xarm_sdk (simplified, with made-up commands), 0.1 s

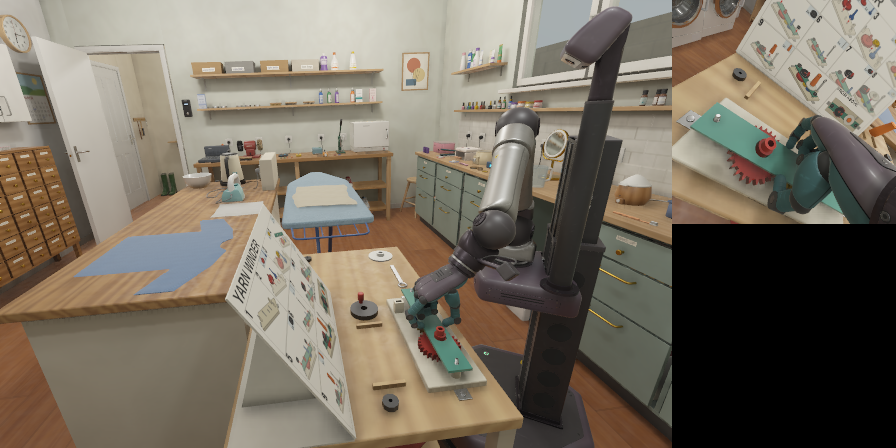R 213 526 34, 1 2 -100, 85 52 2, 24, tips 16 20 107, 17 73 108, 6 45 63, -10 43 56, -22 42 51. Base. Camera 132 1104 469, 43 -84 -33, -90 -44 -4
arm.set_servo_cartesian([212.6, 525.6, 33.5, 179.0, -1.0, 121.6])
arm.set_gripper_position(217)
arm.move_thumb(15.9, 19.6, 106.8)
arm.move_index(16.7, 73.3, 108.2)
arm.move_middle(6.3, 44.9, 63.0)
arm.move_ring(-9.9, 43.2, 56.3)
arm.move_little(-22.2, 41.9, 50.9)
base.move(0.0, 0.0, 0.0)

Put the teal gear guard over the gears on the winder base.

arm.set_servo_cartesian([212.7, 525.7, 30.2, 178.9, -1.0, 121.6])
arm.set_gripper_position(84)
arm.move_thumb(15.9, 29.5, 103.8)
arm.move_index(17.9, 62.4, 104.5)
arm.move_middle(6.3, 44.9, 63.3)
arm.move_ring(-10.0, 43.0, 56.5)
arm.move_little(-22.0, 41.9, 50.8)
